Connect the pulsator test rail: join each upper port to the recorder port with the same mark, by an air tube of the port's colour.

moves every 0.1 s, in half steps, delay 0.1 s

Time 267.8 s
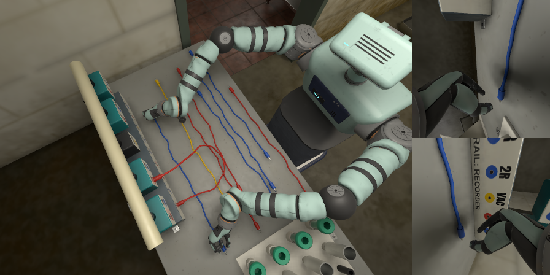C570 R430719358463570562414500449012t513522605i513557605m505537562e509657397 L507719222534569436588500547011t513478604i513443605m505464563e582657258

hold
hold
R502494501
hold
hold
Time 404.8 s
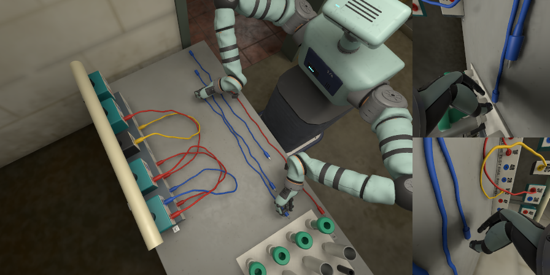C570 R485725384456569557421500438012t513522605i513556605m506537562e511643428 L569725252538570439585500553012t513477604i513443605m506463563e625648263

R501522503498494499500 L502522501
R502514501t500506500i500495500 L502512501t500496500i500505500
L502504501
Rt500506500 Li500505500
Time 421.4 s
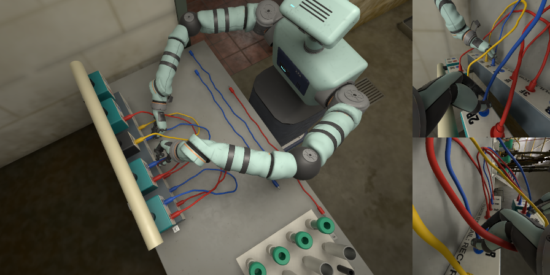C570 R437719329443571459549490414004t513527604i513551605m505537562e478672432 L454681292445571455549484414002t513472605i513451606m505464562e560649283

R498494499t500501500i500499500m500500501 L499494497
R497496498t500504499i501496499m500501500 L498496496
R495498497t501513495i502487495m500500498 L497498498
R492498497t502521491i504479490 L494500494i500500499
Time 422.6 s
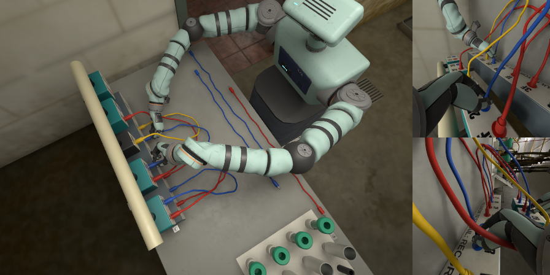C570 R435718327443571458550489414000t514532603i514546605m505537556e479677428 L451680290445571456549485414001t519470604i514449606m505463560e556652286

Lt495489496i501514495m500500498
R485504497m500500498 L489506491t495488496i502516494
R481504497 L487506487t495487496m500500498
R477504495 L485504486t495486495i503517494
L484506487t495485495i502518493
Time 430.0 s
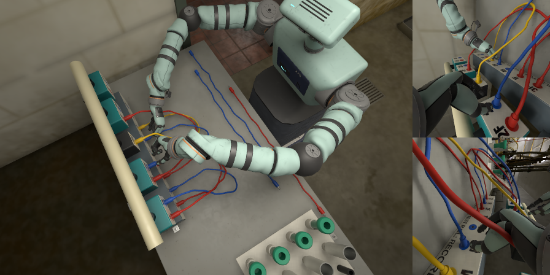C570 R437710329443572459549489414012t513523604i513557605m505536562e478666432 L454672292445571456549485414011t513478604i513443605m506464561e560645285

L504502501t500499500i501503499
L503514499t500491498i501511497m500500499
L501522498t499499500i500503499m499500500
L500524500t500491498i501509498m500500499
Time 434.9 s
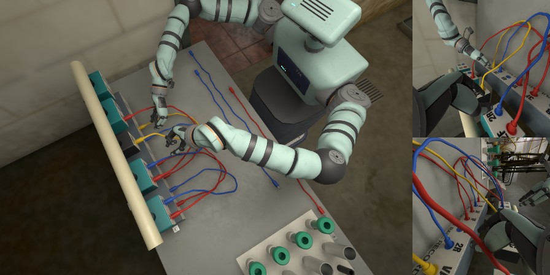C570 R443694333443571459549489413011t513523604i513557605m505536562e480655439 L467667299444570456549485414012t513478604i512443606m506463562e571639278

R523400513 L509496504
R520406510
R518420509
R513446506
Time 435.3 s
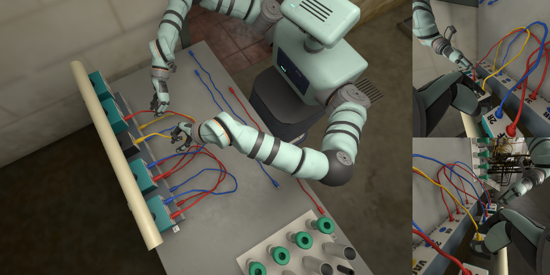C570 R448673336443572459549490414011t513523604i513557605m505536562e483644442 L470666301444571456549485414012t513478604i512443606m506463562e573638277

R508472503
R503488502
hold
hold
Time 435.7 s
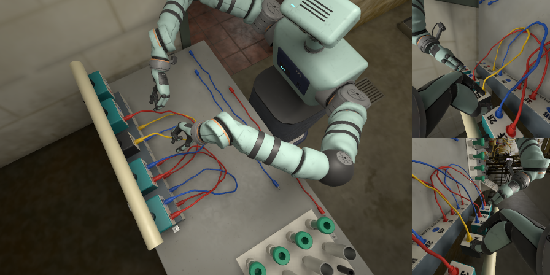C570 R449666337443572459549490414011t513523604i513557605m505536562e484641443 L470666301445571456549485414012t513478604i512443606m506463562e573638277

L503496502
hold
hold
B496500500
B484500500
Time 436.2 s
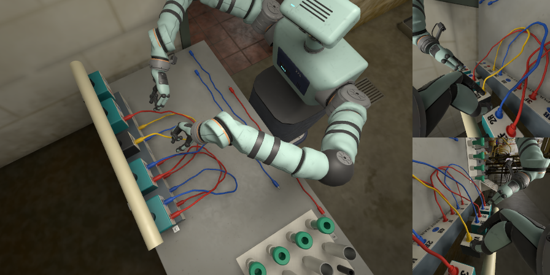C570 R449666337443572459549490414011t513523604i513557605m505536562e484641443 L470666301445571456549485414012t513478604i512443606m506463562e573638277

R508494503 B468501500
B456501500
B451501500
B452501501
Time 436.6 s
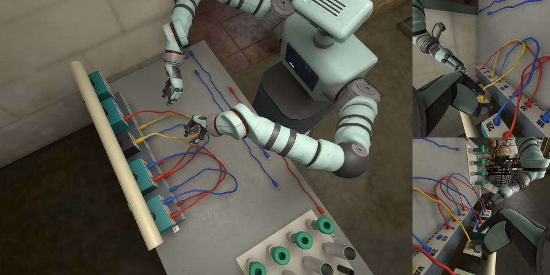C570 R466665346443571459549489414011t513523604i513557605m505536562e500641453 L487665310444570456549485414012t513478604i512443606m506463562e590637286

B461501501
B475501500
hold
hold
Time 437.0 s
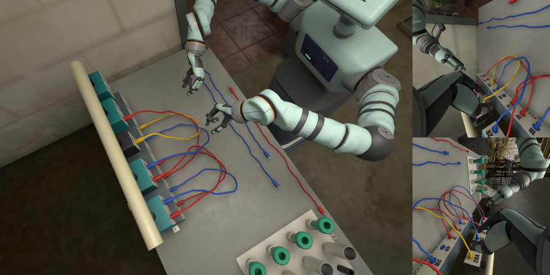C570 R477666351443571459549490414011t513523604i513557605m505536562e510642456 L497666315444570456549485414012t513478604i512443606m506463562e599638292

hold
hold
hold
hold
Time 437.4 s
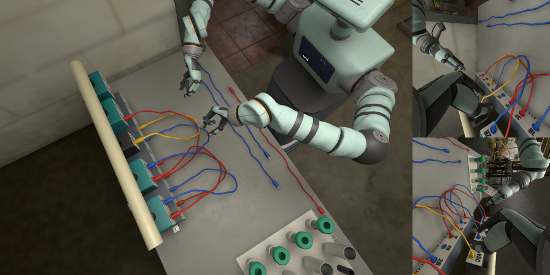C570 R475666350443572459549489414011t513523604i513557605m505536562e510641457 L496666315445571456549485414012t513478604i512443606m506463562e599638291

hold
hold
hold
hold
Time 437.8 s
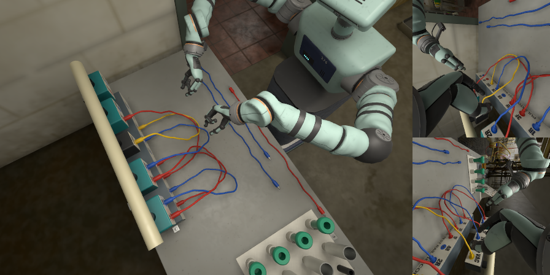C570 R475666350444572459549490414011t513523604i513557605m505536562e510641457 L496666315445571456549485414012t513478604i512443606m506463562e599638292

R506498509500506500500 L513498499499494502500
R507504519502512501500 L523504494501486503500
R508510532502520501500 L535510487501478503500
R508516539503530499500 L544518481501470503500
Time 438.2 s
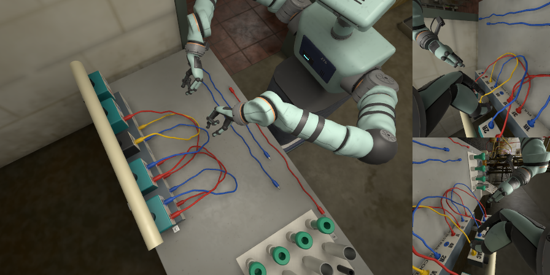C570 R476668354440572465541490409011t513523604i513557605m505536562e512638461 L500668313448570450558486420012t513478604i512443606m506463562e603636290

R509520544503534499500 L548520479501464503500
R510520547503534499500 L551520476501462503500
R507520548503534499500 L551520476501462503500
R505520547504534501500e510488514 L550520475501462503500
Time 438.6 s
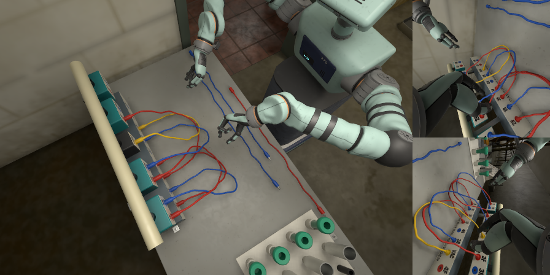C570 R477672364434572481520492402011t513523604i513557605m505536562e515634466 L510672308460569439576488436012t513478604i512443606m506463562e610633288

R508520546504534501500 L550520475501462503500
R508520546503536499500 L551520476501462503500
R506520545503536499500 L550520478501462503500
R505518547503536499500 L550520475501462503500
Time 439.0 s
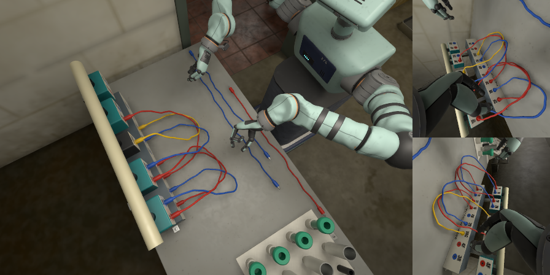C570 R478678375431572500493494400011t513523604i513557605m505536562e517632470 L521677302477568430591490460012t513478604i512443606m506463562e615632287

R505520547503536499500 L550520475501462503500
R506520545503534499500 L550520475501462503500e502492504
R506520545504534501500 L550520475499462504500
R507520548504536501500 L550520475499462504500
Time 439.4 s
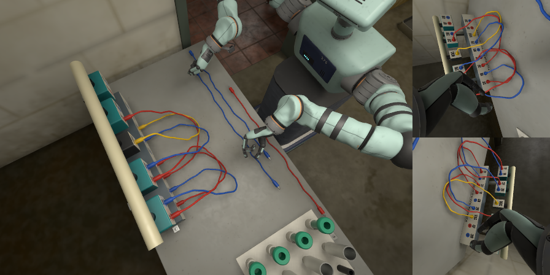C570 R479683385434572520467496406011t513523604i513557605m505536562e517632471 L533683296496568427599493488012t513478604i512443606m506463562e618631286

R507520548503536499500 L550520475501462503500
R505520547503534499500 L550520475501462503500
R505520547504534501500 L550520475501462503500
R504520548504536501500 L550520475501462503500
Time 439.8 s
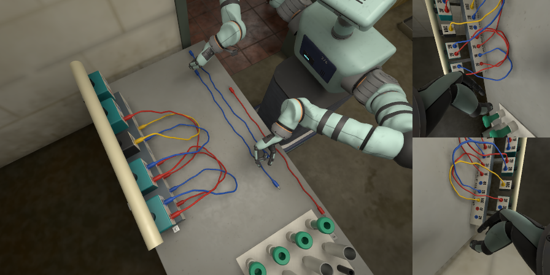C570 R480689398443571540441498419011t513523604i513557605m505536562e517631469 L546688289517568429598497520012t513478604i512443606m506463562e619630286

R505518547503534499500e500492481 L549520472499462502500
R504520545503534499500 L549520472499462502500
R504522545503534499500 L550522475501462503500
R503526543502532501500 L546526477501466503500
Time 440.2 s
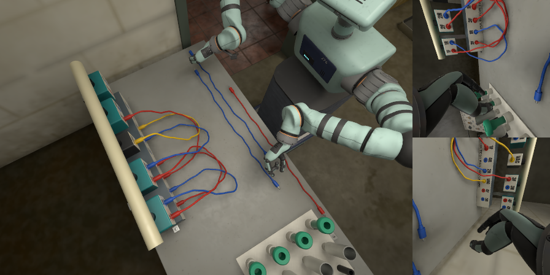C570 R481693408454571554424499435011t513523604i513557605m505536562e517630468 L556693284533569435590499544012t513478604i512443606m506463562e620630286

R502544533502524501500 L533544483501474503500e482506502
R503564521503516499500 L521564490499482502500
R502580511 L510580495
R502584504500502500500 L504584498500498500500
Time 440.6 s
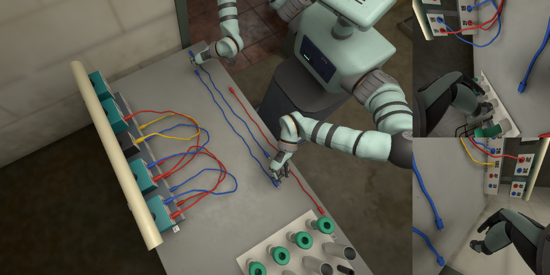C570 R481705414463570561414500448011t513523604i513557605m505536562e515632463 L562705281543569442580500559012t513478604i512443606m506463562e616631287

R502566501 L503566502
R503542502 L503542502
R504518501 L503518502
hold
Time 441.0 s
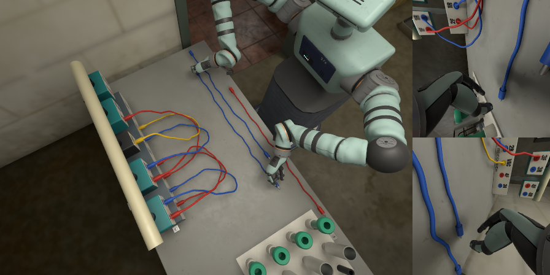C570 R481719414463570562414500449011t513523604i513557605m505536562e510640457 L562719280543569442580500560012t513478604i512443606m506463562e609639286

R502498501
hold
hold
hold
L501496503
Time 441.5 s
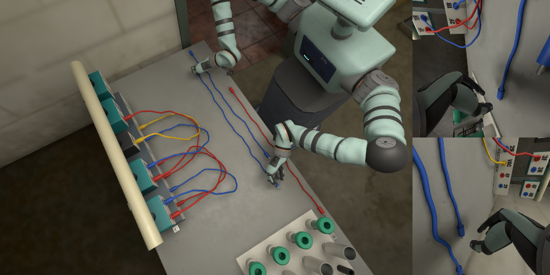C570 R481719414463570561414500449011t513523604i513557605m505536562e510640457 L562719281543569442580500560012t513478604i512443606m506463562e609639286

hold
hold
hold
R502510501 L501510498500502500500
R503524499500502500500 L501524496502504501500
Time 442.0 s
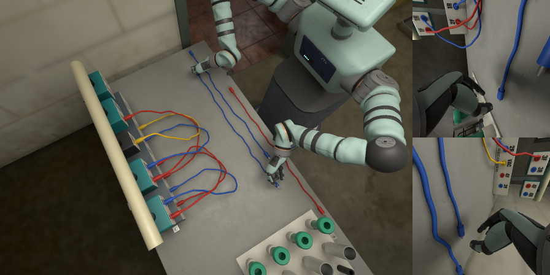C570 R481719414463570561414500449011t513523604i513557605m505536562e510640457 L562719281543569442580500559012t513478604i512443606m506463562e608640286

R501532498 L502532497502504501500
R501532498500502500500e487536487 L502532497500504500500e493532488
R501526498e488534492 L501526498e500534488
R502518501t500501500i500498500 L503518499t500497500i500504500e499528490
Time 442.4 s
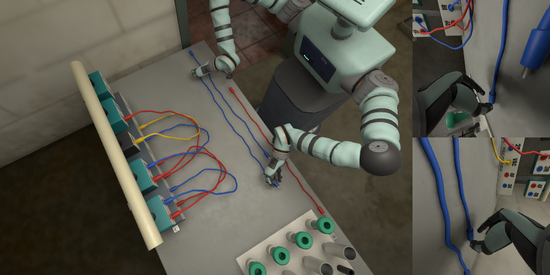C570 R481726414464570562413500450011t513523604i513557605m505536562e508645454 L562726280541570441582500557012t513478604i512443606m506463562e607644284

R503506502t500504500i500495500 L503508502t500495500i501506500
R503502502 L503502502i501507500
Ri500495500 Lt500496500i501507500
Rt500503500i501495500
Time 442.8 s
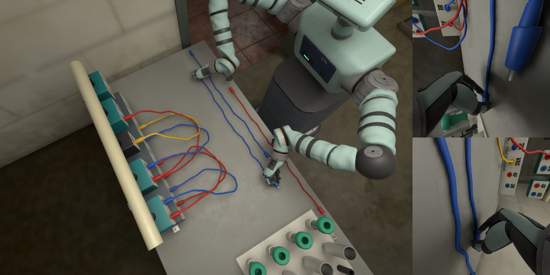C570 R481729414464570562413500450007t513525604i513553605m505536562e508647454 L562729280541570441582500557006t513474604i513448606m506463562e607648283

Rt500503500i501495500 Lt501492498i502510497m500500499
Ri501495498 L502498501t502483493i503518492m500500497
Rt501512496i502487495m500500498 Lt503476490i505524488
R502494501t502520492i504479490m500500497 L501494503t502479492i504519491m500500497
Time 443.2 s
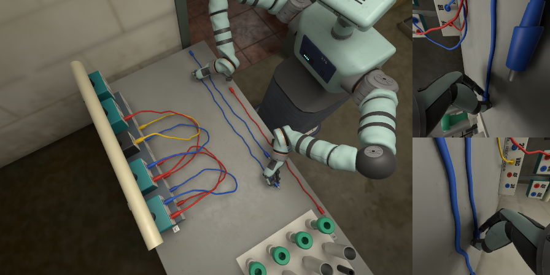C570 R481729414464570562413500450005t513526605i513551606m505536562e507647454 L562729280541570441582500557004t513473605i513451606m506463561e607648283

R505478496t502517494i503485494 L498476506t501487496i502512495m500500497
R508458491t501509497i501491497m500500497 L495458511t501490497i502509497
R510448488m500500497 L494448513m500500497
R510448488 L494448513
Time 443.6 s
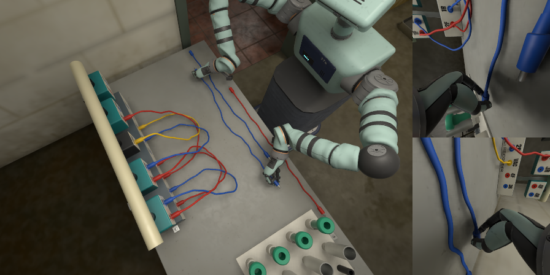C570 R482725413464570562413500450003t513527604i514549605m505537559e508645454 L561725281541570441582500557004t513473604i513451605m506463557e608645284

R507466493m500500497 L496466509i501510496m500500498
Lm500500498
R500496500
Rm500500498
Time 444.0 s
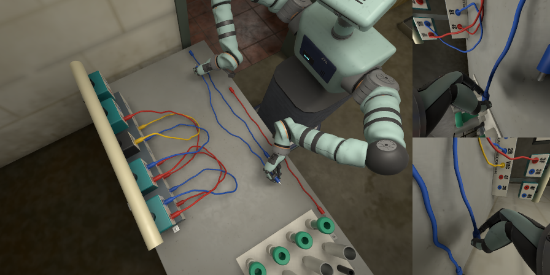C570 R483718411464570562413500450004t513527604i513550605m505537556e510641455 L560718282541570441582500557004t513473604i513450605m506463555e609641285

Lm500499498
hold
R503494502m500501498 L503494502
R503482499503496499500 L501480506502506501500
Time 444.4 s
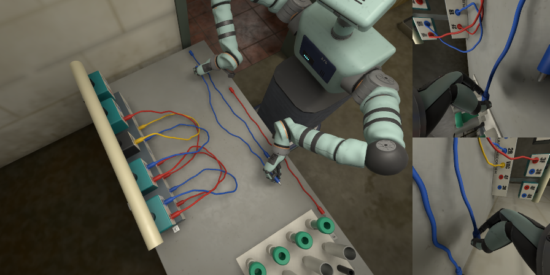C570 R483717411464570562413500450004t513527604i513550605m506537554e510641455 L560717282541570441582500557004t513473604i513450605m506462553e609641285

R505462496503488499500 L499462509502512501500
R509434494506480499500 L498434511501518503500
R512412493507474497500 L497410515501526503500
R511400490507470497500 L497398519502530501500t501489496i502511496
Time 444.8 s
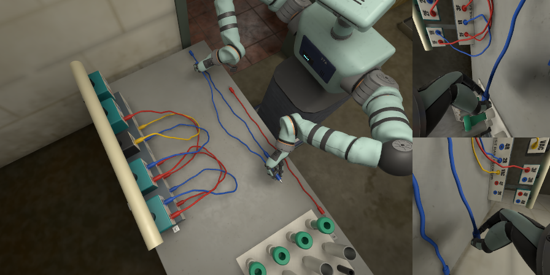C570 R484704409456568559421503438004t513527604i513550605m506538553e513635462 L559704284531571437590501545004t513473604i513450605m506462553e619636283

R512398489509468497500t502512496i502489496 L494396520502532501500t501486495i502514495
R508404484509466497500t502514495i502487495 L488404518502532501500t502484494i503516494
R504416476509466497500t502517494i503484494 L480418520502532501500t502482493i503518492
R498440463509466497500t502519493i503482492e511486505 L465440525503534502500t503480492i504520491
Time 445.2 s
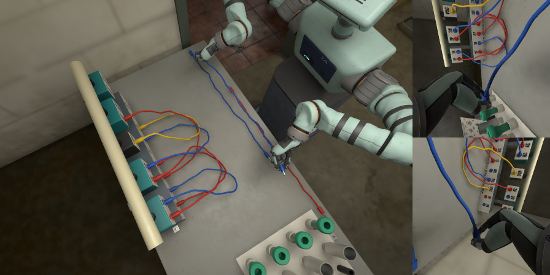C570 R485684405444566551440510421004t513528604i513549605m506538553e519630472 L555684289514572432598501521003t513472604i513450605m506462553e632632283

R494462451509466497500t502520492i504480491 L448460528502534504500t503478491i504522490e492494505
R490474443509464497500t503521491i504479490 L440474530501534503500e477492506
R487480439508464498500 L435480534502536501500
R490482439508464498500 L432484534503536502500
